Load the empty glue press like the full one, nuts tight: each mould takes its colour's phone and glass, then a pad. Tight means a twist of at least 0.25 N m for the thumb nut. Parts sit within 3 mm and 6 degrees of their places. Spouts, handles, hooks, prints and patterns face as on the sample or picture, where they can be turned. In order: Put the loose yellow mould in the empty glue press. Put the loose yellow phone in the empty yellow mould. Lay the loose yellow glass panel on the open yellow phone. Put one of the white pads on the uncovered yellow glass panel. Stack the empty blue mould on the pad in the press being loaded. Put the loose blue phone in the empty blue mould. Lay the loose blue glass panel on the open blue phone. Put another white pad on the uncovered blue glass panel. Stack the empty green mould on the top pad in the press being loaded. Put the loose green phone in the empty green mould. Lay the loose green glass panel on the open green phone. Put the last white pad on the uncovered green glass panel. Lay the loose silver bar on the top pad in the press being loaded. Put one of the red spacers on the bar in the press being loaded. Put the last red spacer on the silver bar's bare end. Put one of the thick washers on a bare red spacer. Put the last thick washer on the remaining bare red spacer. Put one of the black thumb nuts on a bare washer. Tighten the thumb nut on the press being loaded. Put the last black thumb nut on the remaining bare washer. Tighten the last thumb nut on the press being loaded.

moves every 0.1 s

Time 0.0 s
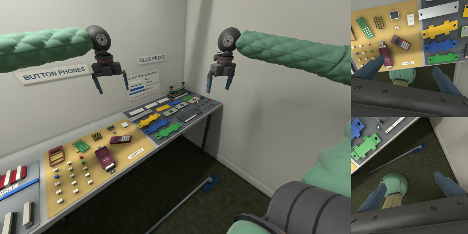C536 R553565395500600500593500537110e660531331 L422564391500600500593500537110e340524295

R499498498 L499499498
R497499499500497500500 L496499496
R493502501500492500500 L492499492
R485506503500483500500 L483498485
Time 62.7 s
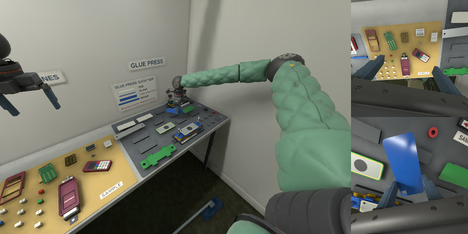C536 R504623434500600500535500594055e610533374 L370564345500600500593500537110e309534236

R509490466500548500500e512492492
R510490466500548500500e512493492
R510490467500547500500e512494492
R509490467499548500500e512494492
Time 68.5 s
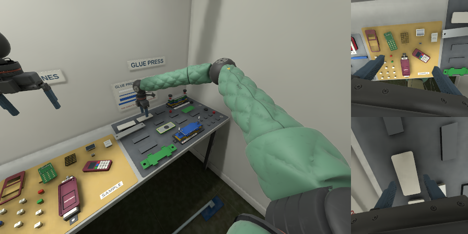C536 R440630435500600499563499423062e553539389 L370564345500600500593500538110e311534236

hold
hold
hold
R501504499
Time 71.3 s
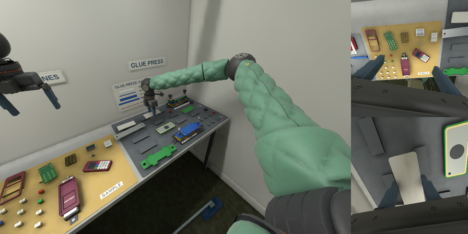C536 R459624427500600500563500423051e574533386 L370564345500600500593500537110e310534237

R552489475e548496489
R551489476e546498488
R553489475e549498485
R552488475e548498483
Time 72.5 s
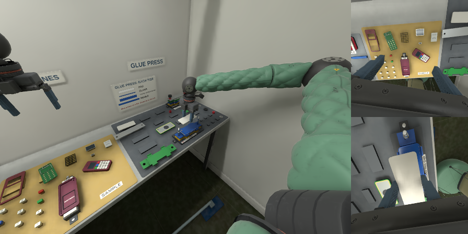C536 R518614398500600500563500423051e636534358 L370563345500600500593500537110e309534237

R509500495
hold
hold
hold
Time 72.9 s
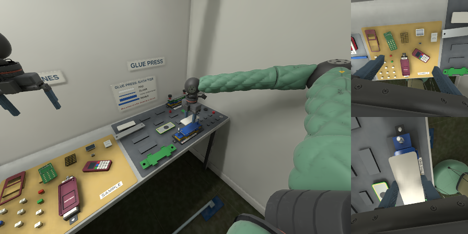C536 R520614397500600500564500423051e638535357 L370564345500600500593500537110e309534237

R500504499
R500511499
R500521499e491505508
R500526499e492506508
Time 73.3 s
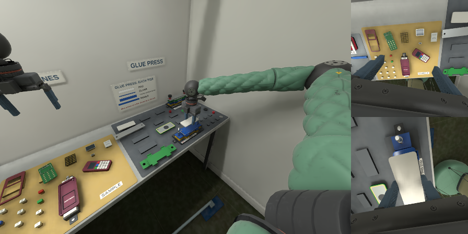C536 R520619397500600500563500423051e637536358 L370564345500600500593500538110e309534237

R500525499e492507508
R500519499e494506507
R500513499e492505507
R500508499e493502506
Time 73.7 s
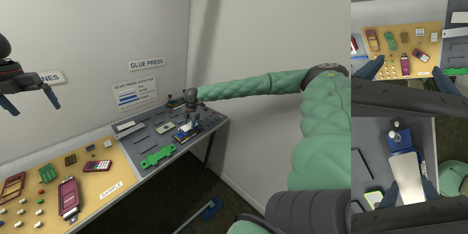C536 R520628397500600500563500423051e636539359 L370564345500600500593500538110e309534237

R500506499e495503505
R500503499e494502505
R500502499
R500501499500500500513
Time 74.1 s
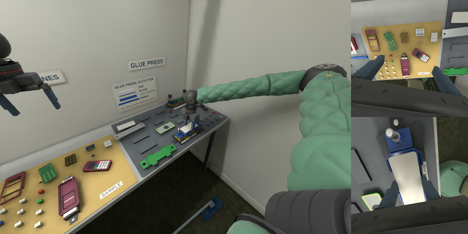C536 R520630397500600500563500423051e636539360 L370564345500600500593500538110e309534237

hold
hold
hold
hold
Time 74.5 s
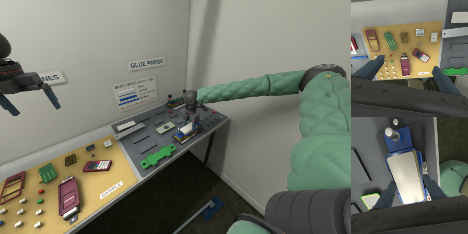C536 R520631397500600500563500423064e636539360 L370564345500600500593500538110e309534237

hold
hold
hold
hold
R500499499500500500486
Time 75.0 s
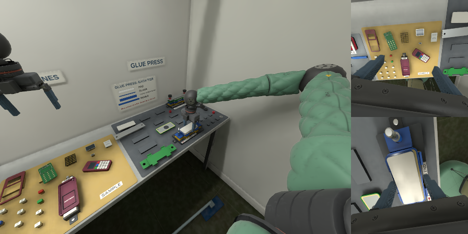C536 R520631397500600500563500423064e636539360 L370564345500600500593500538110e309534237

hold
hold
hold
R500499498
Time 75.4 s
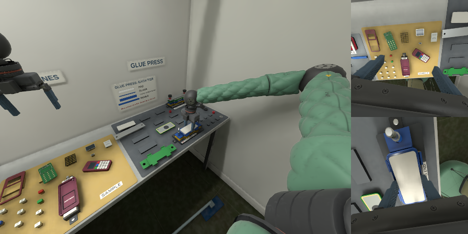C536 R520631397500600500563500423052e636539360 L370564345500600500593500537110e309534237

hold
R499499498
hold
hold
hold
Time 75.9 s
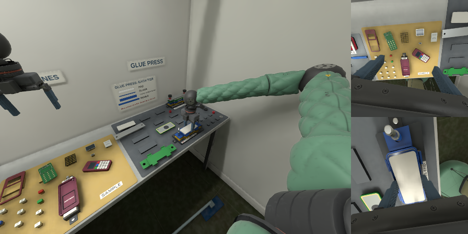C536 R520631397500600500563500423052e635539360 L370564345500600500593500538110e309534237

R500498499
hold
hold
R500498500501500500512
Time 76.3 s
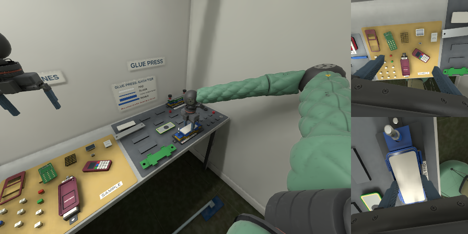C536 R520631396500600500563500423052e635539360 L370564345500600500593500538110e309534237

hold
hold
R501498499
hold
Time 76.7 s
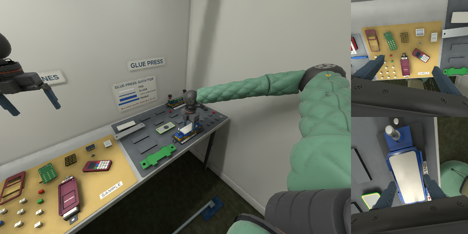C536 R520630397500600500563500423064e636539360 L370564345500600500593500538110e309534237

hold
hold
R500491499
R499482498
R495471494
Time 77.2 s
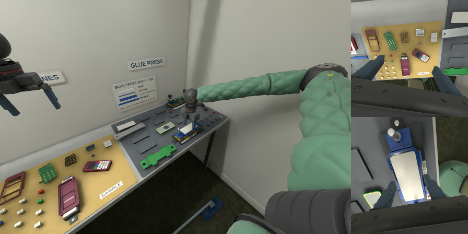C536 R520627397500600500563500423064e636539359 L370564345500600500593500538110e309534237

R490464488500500500497e492486503
R481465479e486483507
R473470470500501500500e478483512
R468479465e472485516
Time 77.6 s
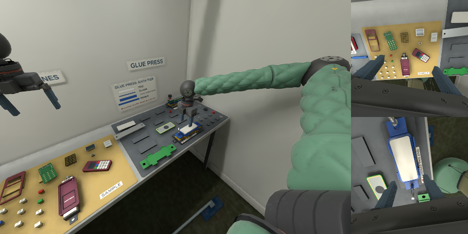C536 R512614389500600501563500422061e633532360 L370563345500600500593500538110e309534237

R465488462499501500500e468486519
R465500462e464490521
R466509463e462494522
R468517464500501501500e460498522
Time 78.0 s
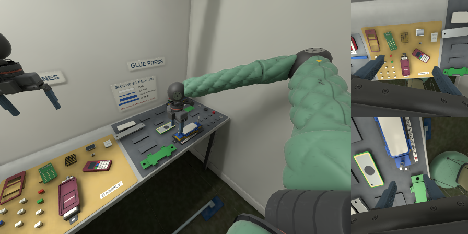C536 R498613374501600500562500422061e620527368 L370564345500600500593500537110e309534237

R468521465
R469523465500501500500
R469523465
R472521468e456506520
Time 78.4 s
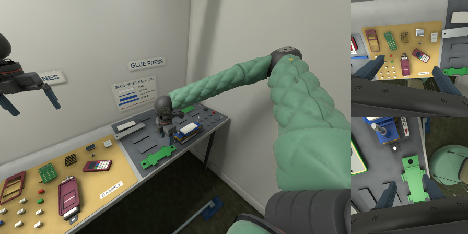C536 R485623360501600500561500421061e603528377 L370564345500600500593500538110e310534237

R476519472500501501500e460506516
R483513480e472506512
R490508487e479506507
R496502494
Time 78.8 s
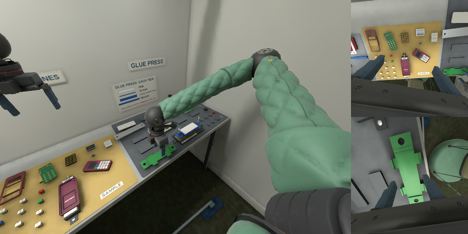C536 R477629351500600500560500420061e590529382 L370564345500600500593500538110e310534237

hold
hold
hold
hold
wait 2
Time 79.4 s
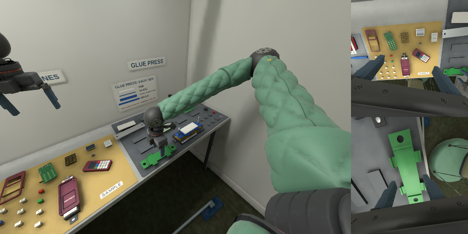C536 R476629351500600500560500420061e589529382 L370563345500600500593500538110e310534237

R502499500
hold
hold
hold
R501505500
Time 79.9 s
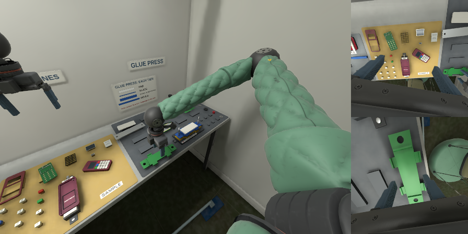C536 R476629351500600500560500420061e590529382 L370563345500600500593500537110e310534237

R501510500
R501514499
R501514499
R501512499
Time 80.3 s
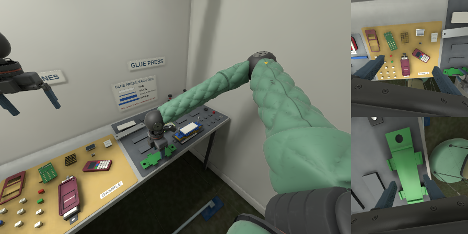C536 R476635351500600500560500420061e589532383 L370563345500600500593500538110e310534237

R501508500
R501505500
R501504499
R501502499
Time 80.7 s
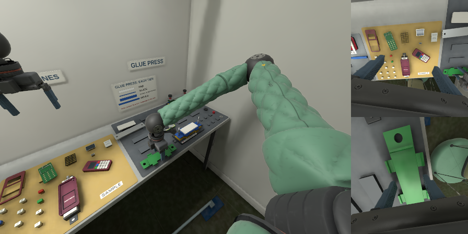C536 R476638351500600500560500420061e588534383 L370563345500600500593500537110e310534237

R501501500
R501500500
R501499499500500500478
hold
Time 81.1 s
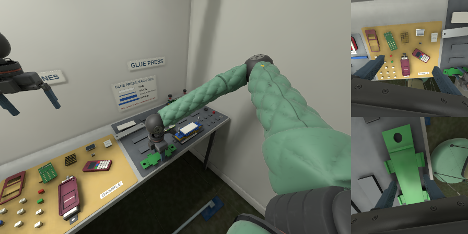C536 R476638351500600500560500420059e588535384 L370563345500600500593500538110e310534237

R501499500
hold
hold
R501499499500500500492
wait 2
R502490500e500495499
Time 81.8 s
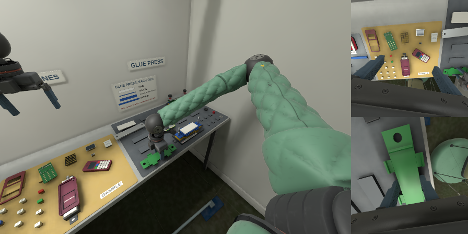C536 R476638351500600500560500420046e588535384 L370563345500600500593500538110e310534237

R502480500e502488497
R503465501
R505455503
R511449510
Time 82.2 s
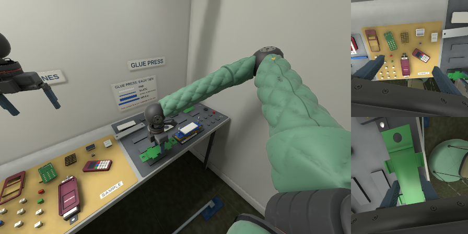C536 R478623352500600500560500420046e592527381 L370563345500600500593500538110e310534237

R518452517e531482485
R527463527500499500500e539490483
R534476534e543500482
R539488540500499500500e545510482
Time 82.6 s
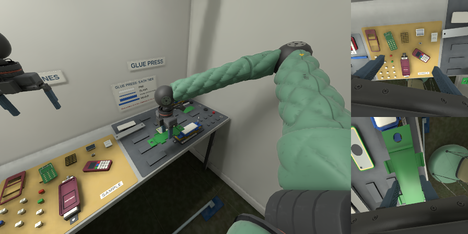C536 R489610364500600500561500421046e609523373 L370564345500600500593500537110e310534237

R540495541500499500500e541512482
R541498541
R540498541501499500500
R539497540
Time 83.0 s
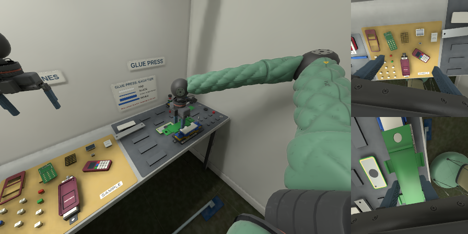C536 R505610381500600500563500422046e626528364 L370563345500600500593500538110e309534237

R539498540500499500500e525511485
R536500537500499499500e520508488
R532502533e515509491
R521507521e507509497
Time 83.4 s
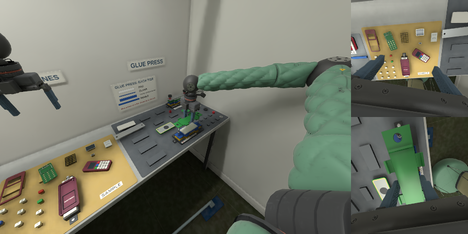C536 R519611396500600500563500423046e637533357 L370564345500600500593500538110e309534237

R509510509e500506502
R502507501e494502505
hold
hold
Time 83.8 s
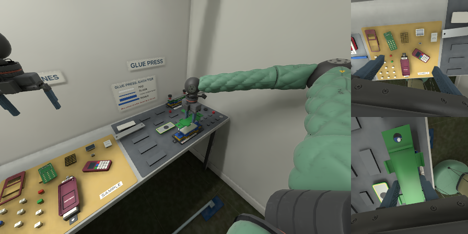C536 R520614397500600500563500423046e638535357 L370564345500600500593500538110e309534237

R499498499
hold
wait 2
R499498498
hold
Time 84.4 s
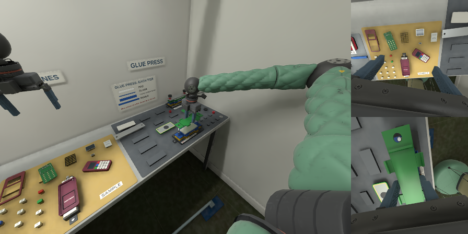C536 R520614397500600500563500423046e638535357 L370564345500600500593500538110e309534237

hold
hold
R500505499
R500512499
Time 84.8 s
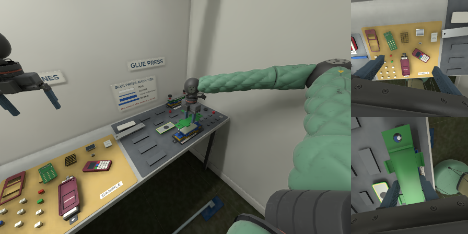C536 R520615397500600500563500423046e638535357 L370564345500600500593500538110e309534237

R500520499
R500524499
R500522499
R501517498e494504506
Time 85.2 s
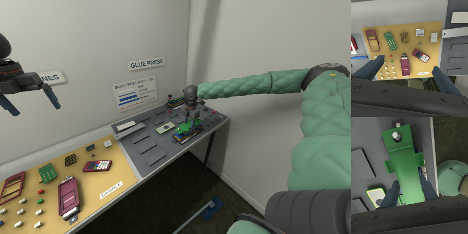C536 R520625397500600500563500423046e637538359 L370564345500600500593500538110e309534237

R501511499e495502505
R500508499e495501505
R500505499
R500503499500499500500
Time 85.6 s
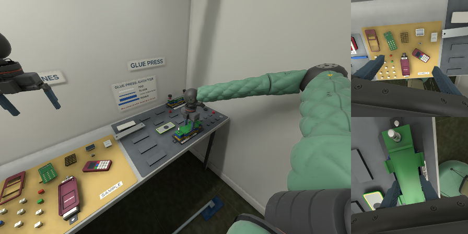C536 R520629397500600500563500423046e636539359 L370564345500600500593500538110e309534237

R500501499
R500500499500500500513
hold
hold
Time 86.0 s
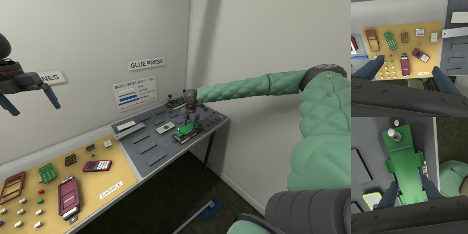C536 R520629397500600500564500423059e636539360 L370563345500600500593500537110e309534237

hold
R500499499
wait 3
R500490499
R498482499
